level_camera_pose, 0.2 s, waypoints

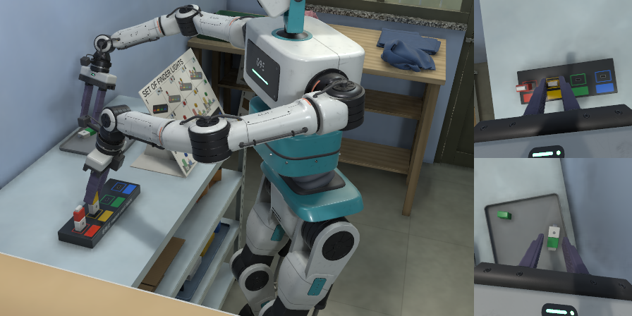R -466 898 1782, -22 93 -30, -81 0 58, 44. L -344 872 1281, -32 94 10, 30 0 95, 29. Base. Camera 962, 2 50 87, 100 -4 0
R383724696478593470419500558044 L414718570468594510530500595029 B500500500

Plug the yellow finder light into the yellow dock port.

R383725696478593470419500558044 L414721570467594510530500595018
